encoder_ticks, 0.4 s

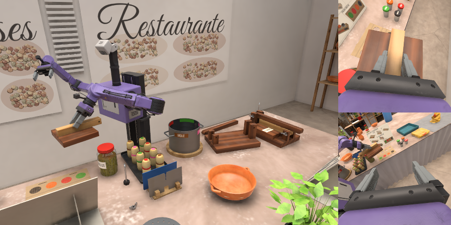R joints 147 95 81 108 107 91 -43, 419 -340 431, 56 72 -40, 75 -65 -11, 94. L joints 122 72 84 125 53 86 24, 525 240 267, 70 -10 -70, -14 -99 0, 40. Torso joints 632. Base. Camera 1025 1349 752, -70 -61 -37, -65 76 -3
3717,3126,2969,3274,3269,3078,1564,94,3431,2864,2999,3476,2655,3027,2322,40,632,0,0,2048

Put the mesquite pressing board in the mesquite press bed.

3718,3128,2970,3276,3268,3079,1565,94,3435,2867,3002,3480,2655,3030,2322,1,633,12,1,2199
